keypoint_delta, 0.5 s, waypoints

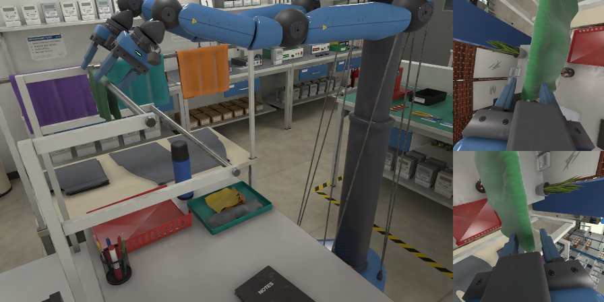R -404 200 977, -55 77 -32, -66 -64 -40, 47. L -305 199 816, -72 68 -14, 60 71 36, 50. Base. Camera 834, -2 45 89, 100 5 0

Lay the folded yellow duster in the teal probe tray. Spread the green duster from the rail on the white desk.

R500500501494495495505505501 L500500500493493496506507503 B500500500
